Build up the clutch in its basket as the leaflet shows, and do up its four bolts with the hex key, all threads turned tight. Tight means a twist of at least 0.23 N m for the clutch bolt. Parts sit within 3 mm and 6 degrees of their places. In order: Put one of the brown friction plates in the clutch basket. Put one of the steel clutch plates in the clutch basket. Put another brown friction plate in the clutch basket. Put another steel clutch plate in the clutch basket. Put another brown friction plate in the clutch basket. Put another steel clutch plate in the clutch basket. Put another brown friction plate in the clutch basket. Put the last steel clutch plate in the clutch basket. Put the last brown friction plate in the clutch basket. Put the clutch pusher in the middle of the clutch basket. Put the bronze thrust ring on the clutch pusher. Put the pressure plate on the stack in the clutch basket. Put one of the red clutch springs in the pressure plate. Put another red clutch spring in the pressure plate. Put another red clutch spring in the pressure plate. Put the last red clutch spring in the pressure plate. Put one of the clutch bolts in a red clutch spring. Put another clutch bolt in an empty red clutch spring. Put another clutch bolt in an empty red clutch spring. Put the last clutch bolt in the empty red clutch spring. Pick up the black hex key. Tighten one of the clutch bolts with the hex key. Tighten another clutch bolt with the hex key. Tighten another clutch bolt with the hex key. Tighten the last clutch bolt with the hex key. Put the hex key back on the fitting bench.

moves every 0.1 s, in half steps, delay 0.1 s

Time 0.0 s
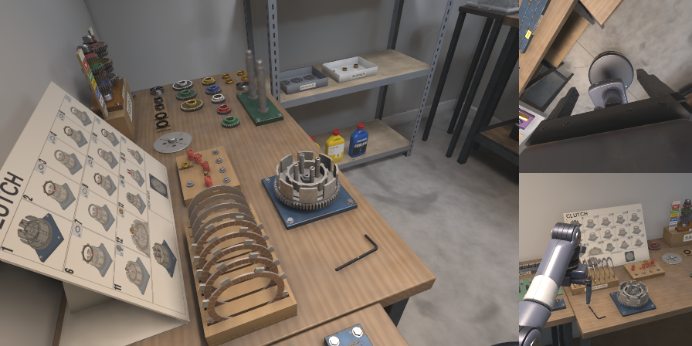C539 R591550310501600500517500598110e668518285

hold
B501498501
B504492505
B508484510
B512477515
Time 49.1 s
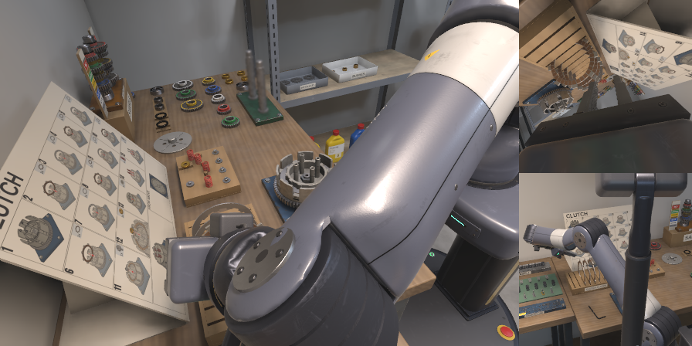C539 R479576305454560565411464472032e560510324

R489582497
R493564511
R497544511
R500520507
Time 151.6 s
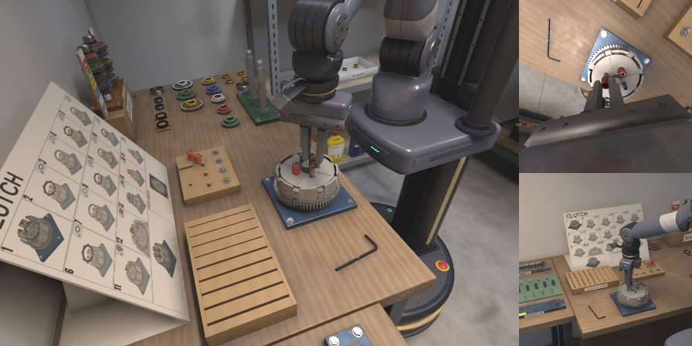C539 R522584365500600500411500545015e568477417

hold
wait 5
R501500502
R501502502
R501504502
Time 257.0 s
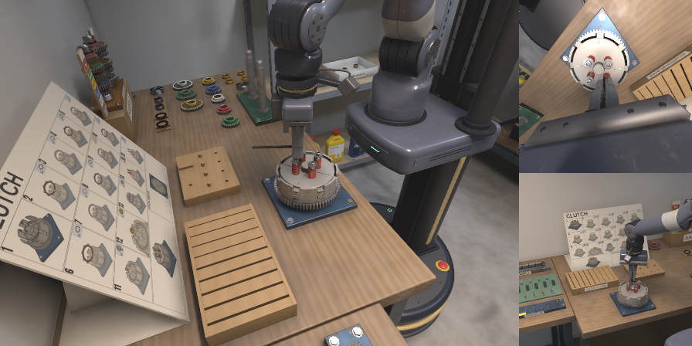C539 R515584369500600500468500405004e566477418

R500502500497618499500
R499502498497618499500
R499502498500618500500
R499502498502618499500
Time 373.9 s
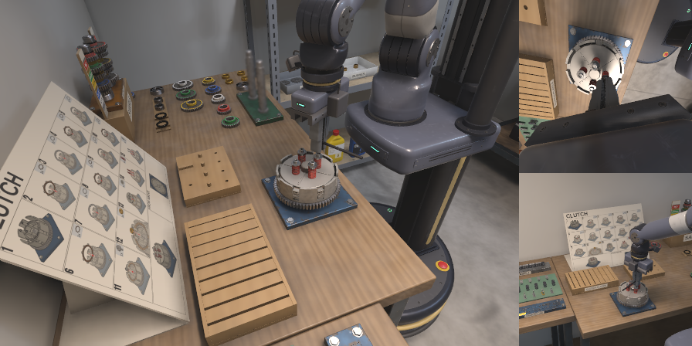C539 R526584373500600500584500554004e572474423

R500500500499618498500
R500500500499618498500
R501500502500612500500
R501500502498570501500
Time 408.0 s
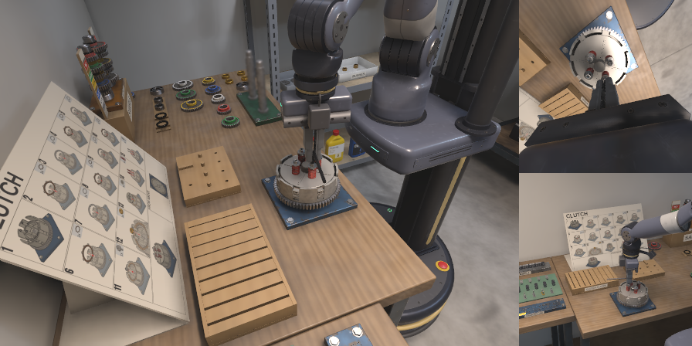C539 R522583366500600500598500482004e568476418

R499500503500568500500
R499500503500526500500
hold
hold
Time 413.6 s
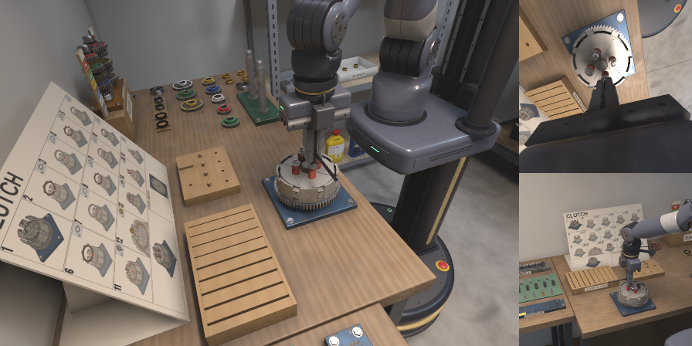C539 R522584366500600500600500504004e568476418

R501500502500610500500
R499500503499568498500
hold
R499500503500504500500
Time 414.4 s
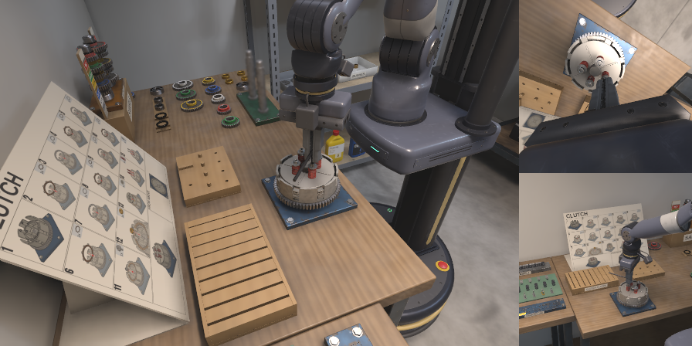C539 R522582366501600500593499464004e569476418

R501472502499394503500
R503490501500384500500
R501500502500380500500
R501502502500382500500
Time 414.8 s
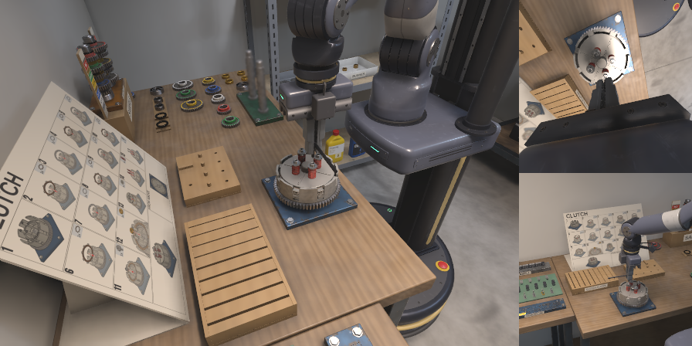C539 R522579365500600500589500545004e570476420

R501500502500380500500
R501502502500380500500
R499502503498380501500
R499500503498380501500
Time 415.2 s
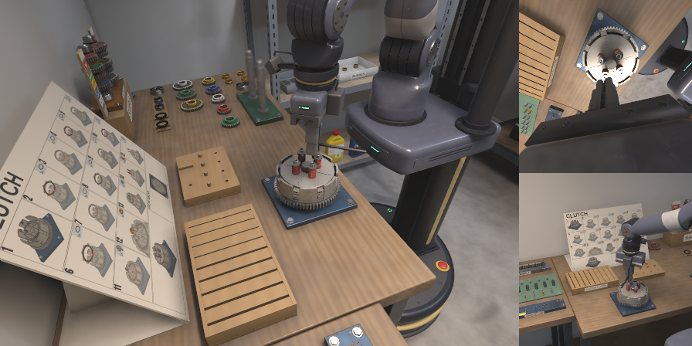C539 R522580365500600500521500598004e570476420

R501500502501378502500
R501502502501380502500
R501502502500380500500
R499500503500380500500
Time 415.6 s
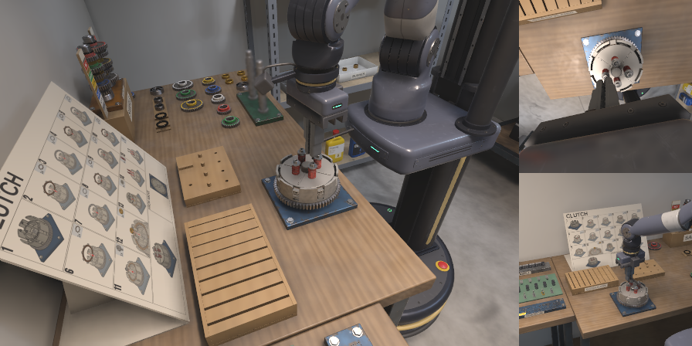C539 R522580365501600500437501577004e570476419

R499500503501380502500
R501500502501380502500
R501502502500378500500
R501502502500382500500
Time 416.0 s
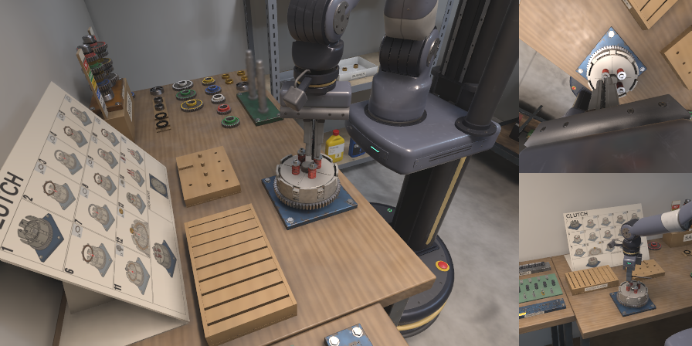C539 R522581365500600500400500498004e569476419

R499500503498382501500
R501500502498380501500
R501500502501378502500
R500502500501380502500
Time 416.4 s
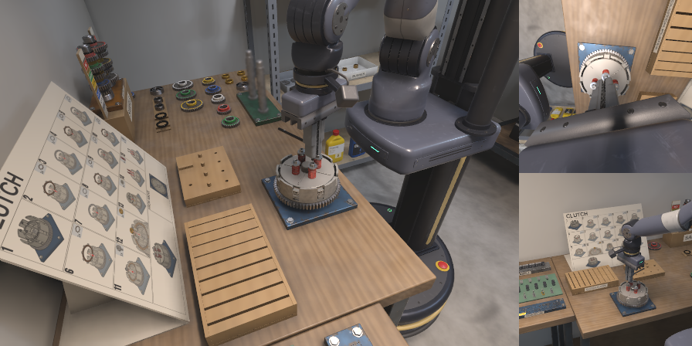C539 R522581366500600500439500421004e569476419

R498504501500380500500
R499506503498388501500
R501508502498430501500
R501510502500474500500
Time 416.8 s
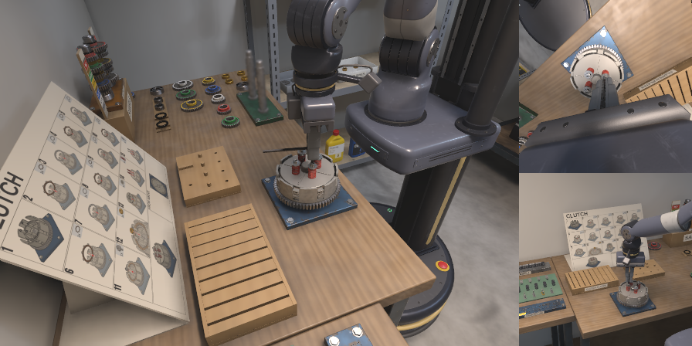C539 R522582365500600499509499400004e569476418

R501508502
hold
hold
R499500503500548500500
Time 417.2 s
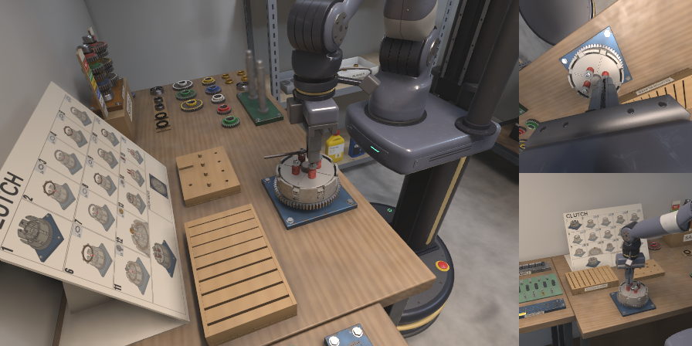C539 R522584365500600500511500401004e568477418

R499500503500598500500
R501500502500616500500
R501500502500618500500
R501500502499618498500
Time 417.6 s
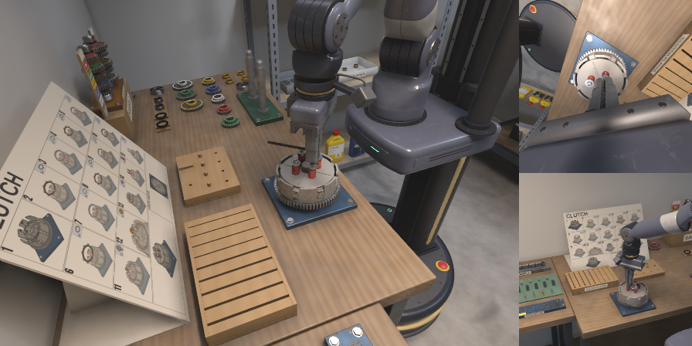C539 R522584365500600500437500422004e568476418

R498500501499620498500
R499500503499618498500
R499500503500620500500
R499500503500618500500
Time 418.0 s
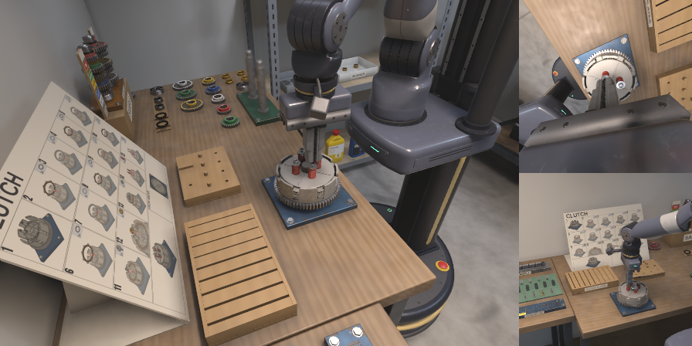C539 R522584365500600500400500500004e568476418

R499500503499618498500
R499500503499618498500
R499500503500618500500
R499500503500618500500
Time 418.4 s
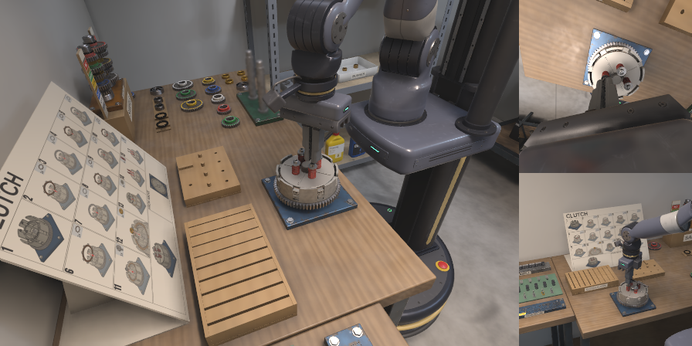C539 R522584365500600500437500578004e568477418

R499500503499616498500
R499500503499618498500
R499500503500618500500
R499500503500620500500
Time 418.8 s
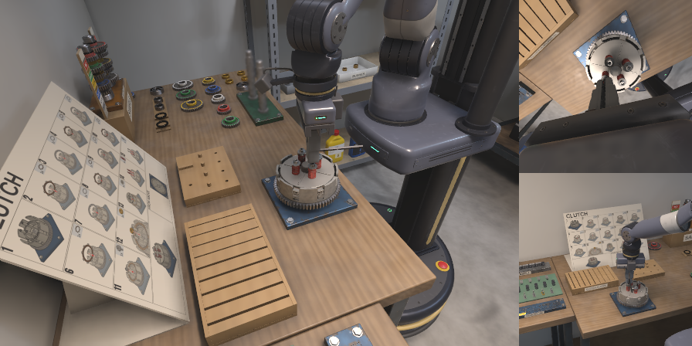C539 R522584365500600500520500598004e568477418

R499500503499618498500
R499500503499618498500
R499500503500618500500
R501500502500618500500
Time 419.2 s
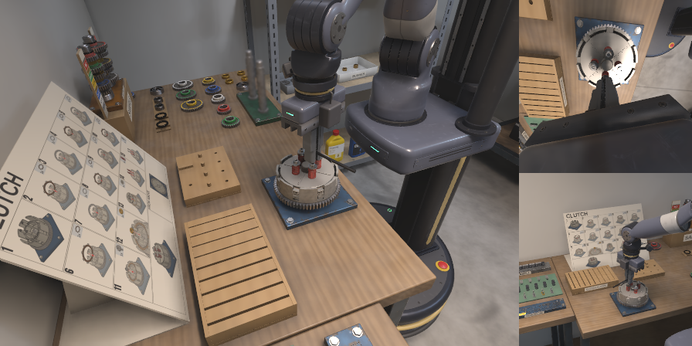C539 R522584365501600499588500547004e568477418

R501500502500620500500
R501500502500620500500
R499500503499610498500
R499500503499568498500
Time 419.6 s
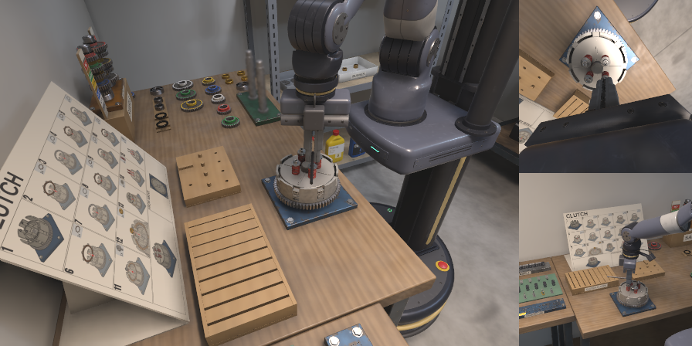C539 R522584366500600499593500464004e568476418

R499500503500526500500
hold
hold
R499482503500458500500
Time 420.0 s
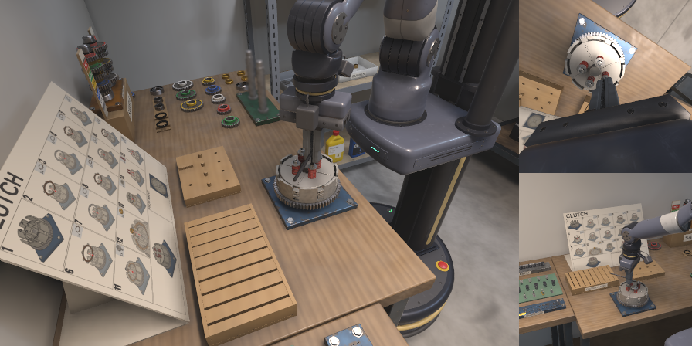C539 R522584366500600499588499453004e568476418

R499466503500418500500
R501472502501394502500
R501490502501386502500
R501500502500382500500
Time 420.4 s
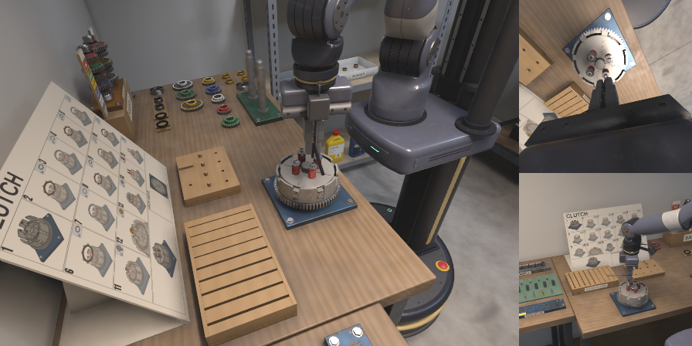C539 R522579366500600500597500523004e570476420

R501502502500380500500
R501502502500380500500
R501500502500380500500
R501500502498380501500
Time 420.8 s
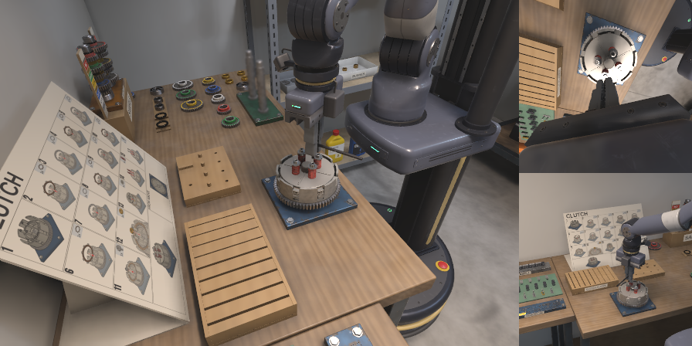C539 R522580365500600500542500591004e570476419

R501502502498380501500
R499502503500378500500
R498500501501378502500
R501500502501380502500
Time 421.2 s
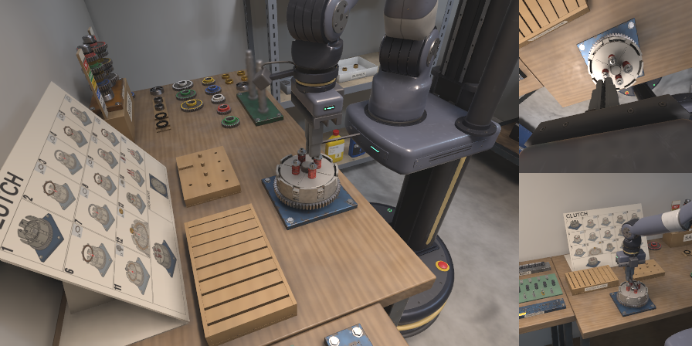C539 R522580365500600500455500589004e570476419

R501500502500380500500
R501502502500380500500
R499502503500380500500
R501500502501380502500
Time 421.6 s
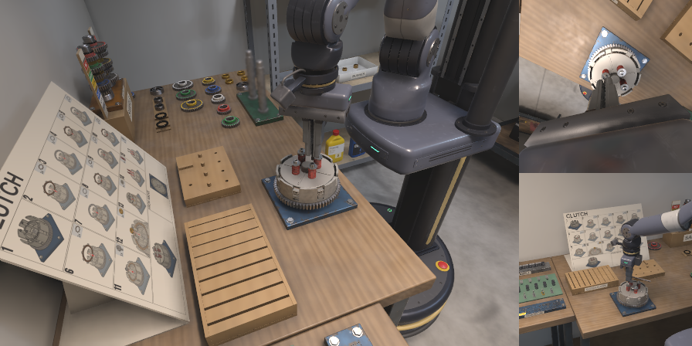C539 R522581365501600500402501521004e569476419

R501500502499380503500
R501500502498380501500
R499502503500380500500
R499502503501378502500
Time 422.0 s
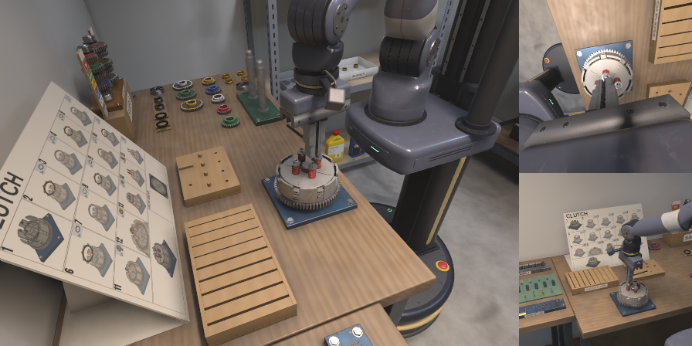C539 R522581365500600500423500437004e569476419

R501502502501378502500
R501502502500380500500
R500506500500388500500
R499510503498430501500
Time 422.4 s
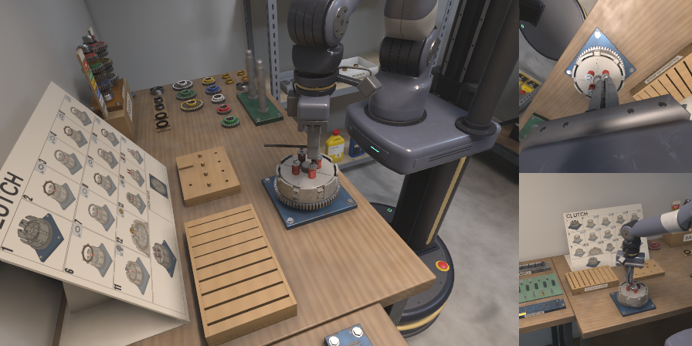C539 R522582365500600500500500400004e569476418

R499512503498474501500
hold
hold
hold
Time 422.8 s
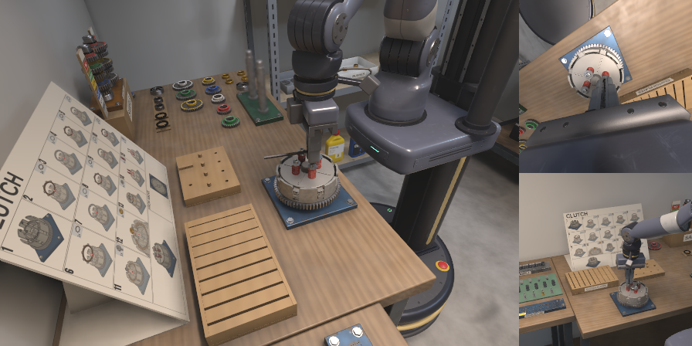C539 R522584365500600500511500401004e568476418

R501500502500550500500
R501500502500598500500
R501500502499618498500
R500500500499618498500
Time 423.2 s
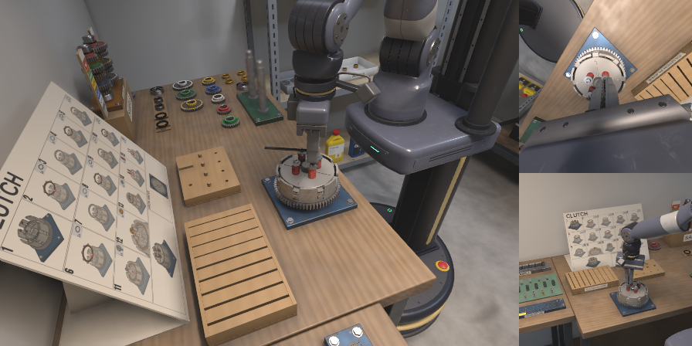C539 R522584365500600499455500411004e568476418

R500500500499618498500
R498500501500618500500
R499500503499616498500
R499500503499618498500
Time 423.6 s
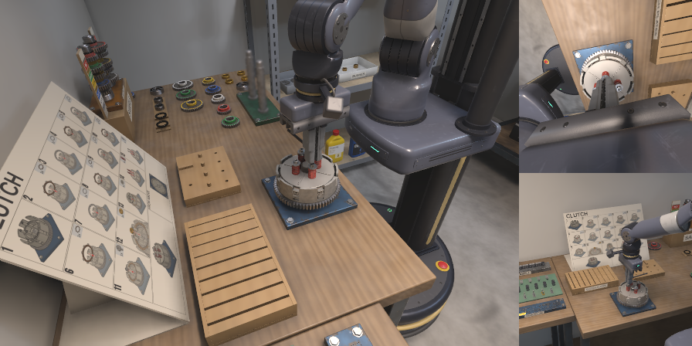C539 R522584365500600500402500478004e568477418

R499500503499618498500
R499500503500618500500
R499500503500620500500
R499500503499620498500
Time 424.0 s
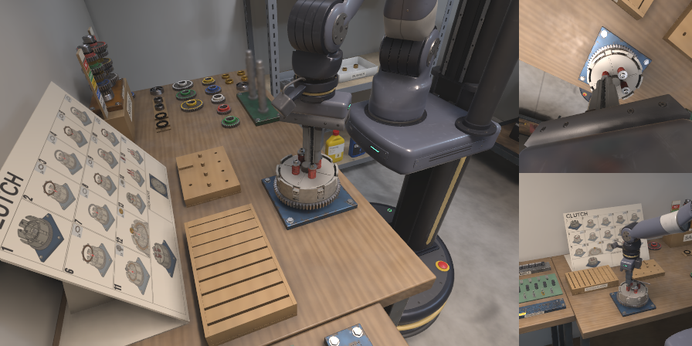C539 R522584365500600500421500562004e568476418

R499500503499618498500
R499500503499618498500
R499500503500616500500
R499500503500620500500
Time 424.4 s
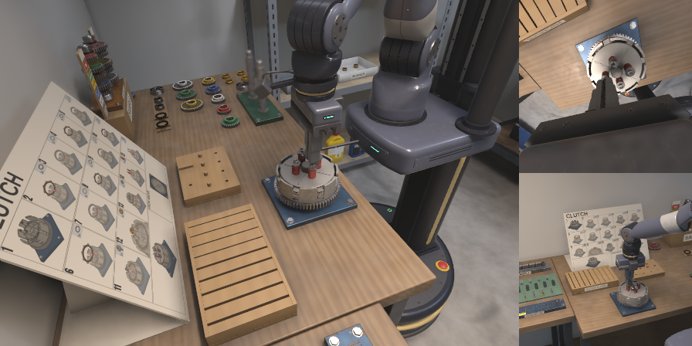C539 R522584365500600500498500600004e568477418

R499500503499618498500
R499500503499618498500
R499500503500618500500
R501500502500618500500
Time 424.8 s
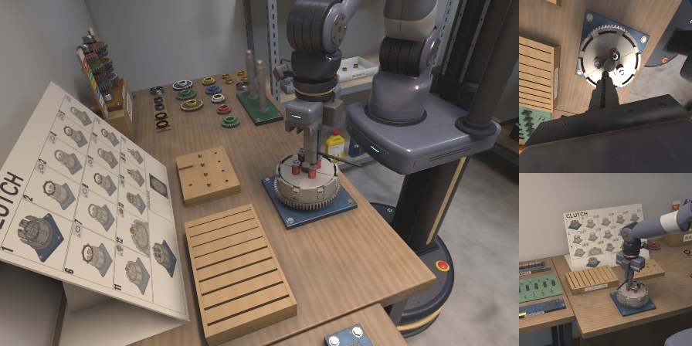C539 R522584365500600500576500565004e568477418

R501500502500618500500
R501500502499618498500
R501500502499620498500
R501500502500612500500
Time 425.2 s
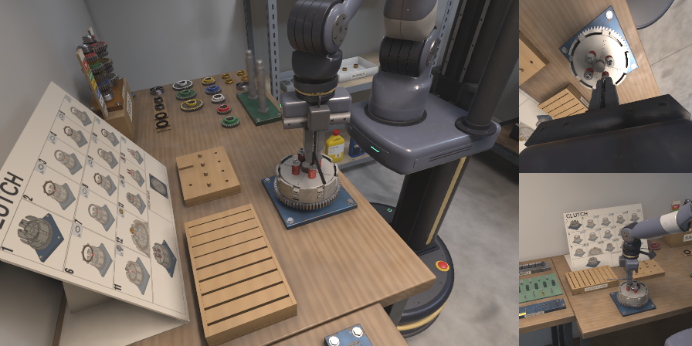C539 R522584366500600499598500482004e568477418

R499500503500568500500
hold
R499500503500504500500
hold
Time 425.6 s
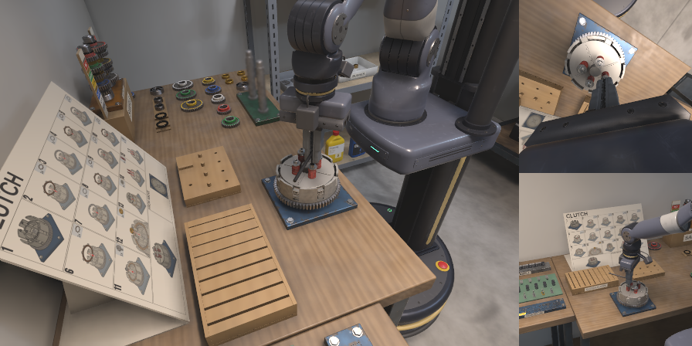C539 R522584365500600500588500453004e568477418

hold
R499482503500460500500
R499466503500418500500
R501472502500394500500
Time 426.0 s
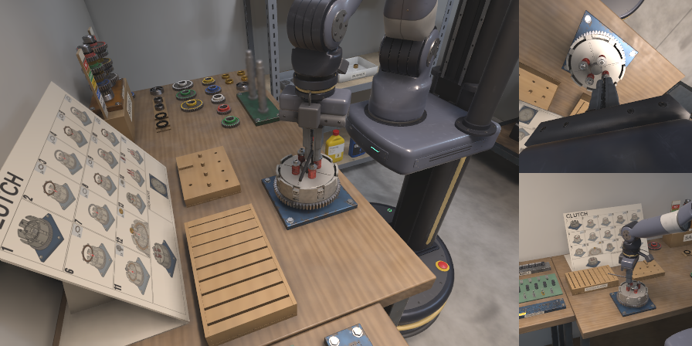C539 R522581366500600500598500481004e569476419

R501490502500384500500
R501500502500382500500
R500502500498382501500
R501502502498380501500
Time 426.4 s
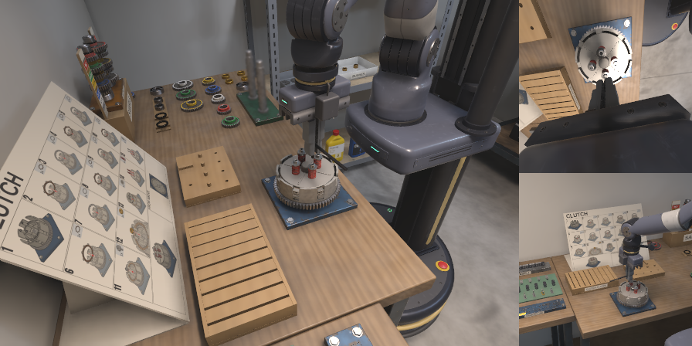C539 R522580365501600500578500563004e570476419

R501500502501380502500
R499500503501380502500
R501502502500378500500
R501502502500380500500
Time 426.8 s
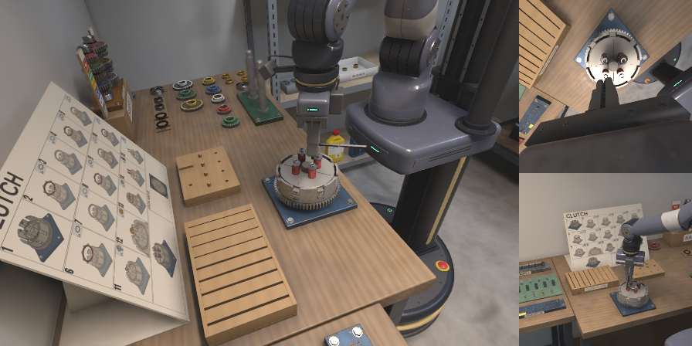C539 R522580365500600500498500600004e570476419

R501500502500380500500
R499500503500380500500
R499500503498382501500
R501502502498380501500
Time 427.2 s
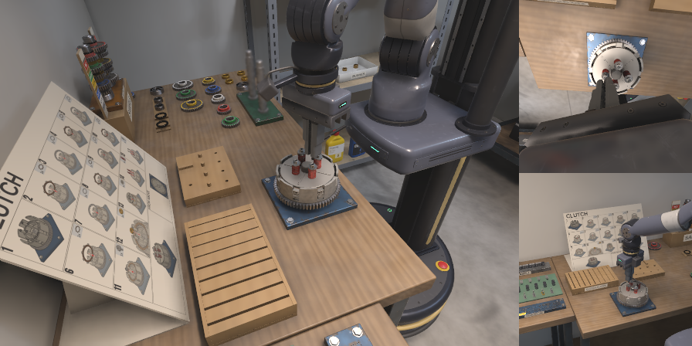C539 R522581365501600500421501561004e569476419

R501502502501380502500
R499502503501378502500
R499500503500380500500
R501500502500382500500
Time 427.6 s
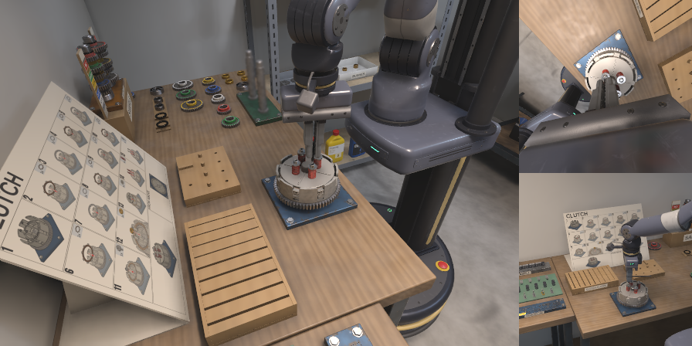C539 R522581366501600500403501476004e569476419

R500500500499380503500
R501500502499380503500
R501502502500380500500
R501504502500380500500
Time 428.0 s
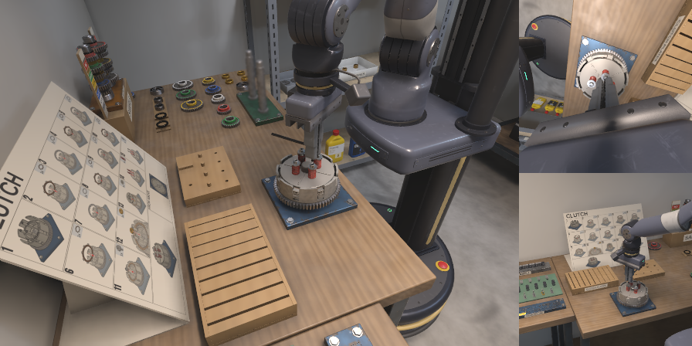C539 R522582365500600500458500409004e569476419

R499506503500388500500
R499510503498428501500
R499512503
R501508502500496500500
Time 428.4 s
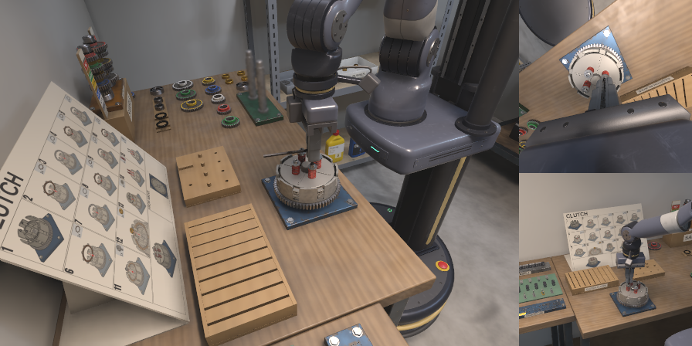C539 R522584365500600499511499401004e568476418

hold
hold
R501502502500528500500
R501502502500556500500
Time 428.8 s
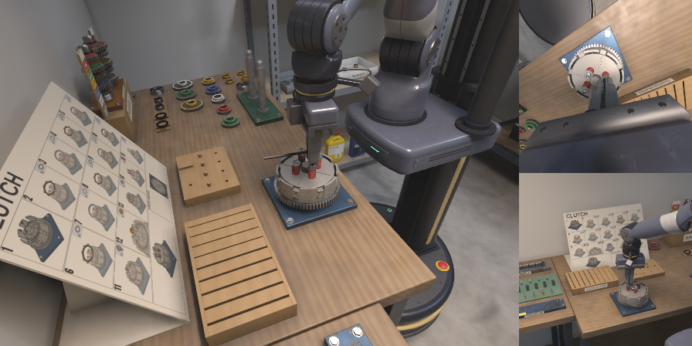C539 R522584365500600500504500400004e568477418

R501502502500566500500
R501502502500566500500
R499502503500568500500
R499502503499568498500
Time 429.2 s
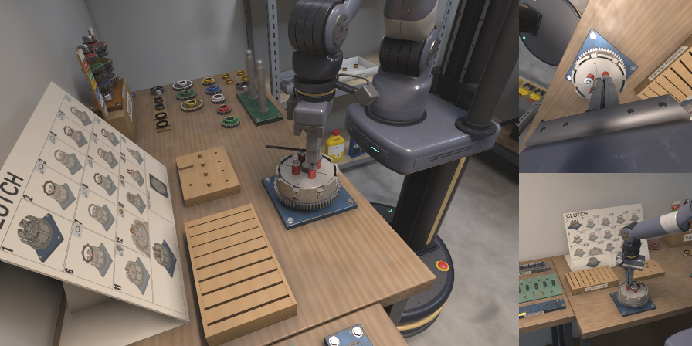C539 R522584365500600500456500410004e568477418

R499502503499568498500
R501502502500562500500
R501502502500540500500
hold
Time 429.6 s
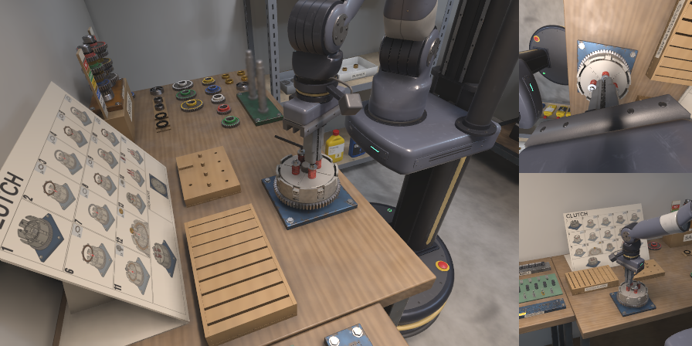C539 R522584365500600500425500434004e568477418

hold
R499502503500512500500
R499502503500520500500
hold
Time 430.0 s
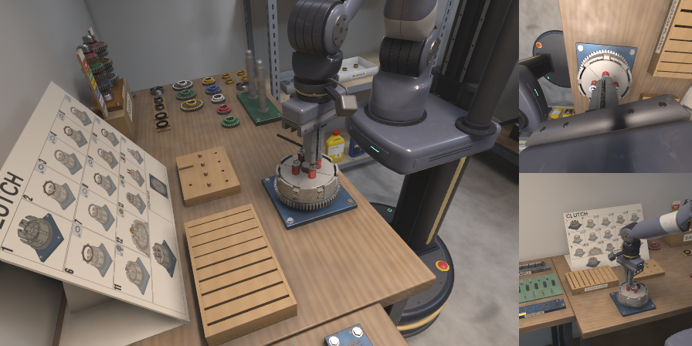C539 R522584365500600500420500440004e568477417

R501502502498508501500
hold
hold
R499500503499488498500
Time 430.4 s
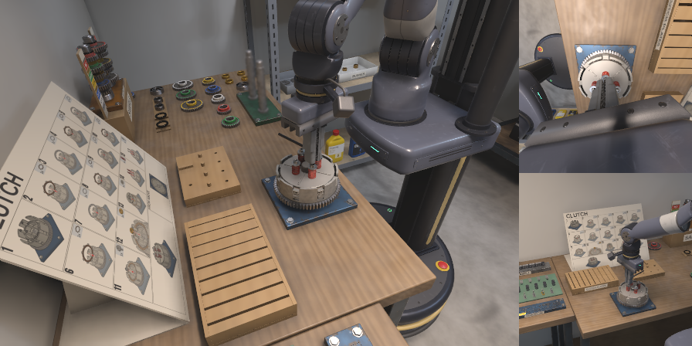C539 R522584365500600500419500441004e568477418

R499496503499476498500
R499484503498482501500
R501474502
R501480502
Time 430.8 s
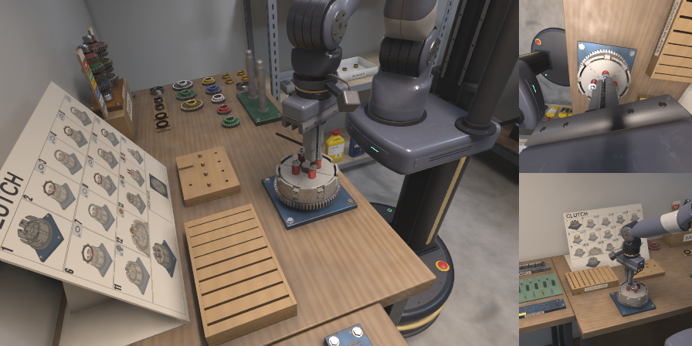C539 R522581365500600499426500432004e569476419

hold
hold
hold
R497498514500496500500
R493498526500492500500
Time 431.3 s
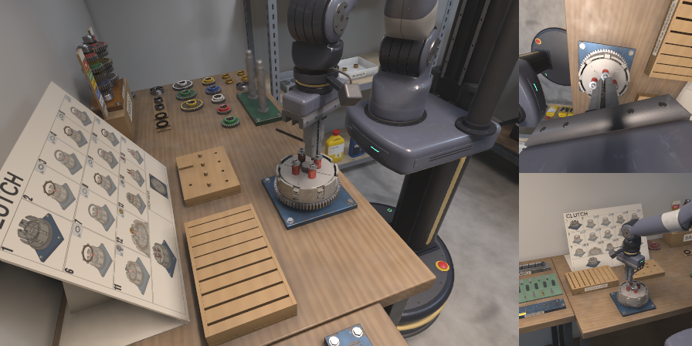C539 R522581366500600499427500432004e570476420

R487500539500492500500
R485500547500492500500
R487500543500492500500
R491498531501492502500
